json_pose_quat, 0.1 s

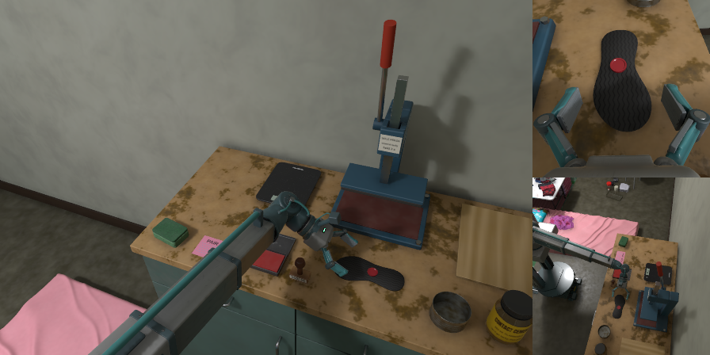R 821 -294 39, 0 -84 -54, -100 0 0, 96. Base. Camera 119 -399 889, 70 34 -63, 40 -91 -5
{"arm": {"position": [0.821, -0.294, 0.039], "rotation": [0.339, 0.620, -0.622, 0.337], "gripper": 0.096}, "base": [0.000, 0.000, 0.000]}

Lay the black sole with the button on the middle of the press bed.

{"arm": {"position": [0.820, -0.294, 0.018], "rotation": [0.339, 0.619, -0.623, 0.337]}}
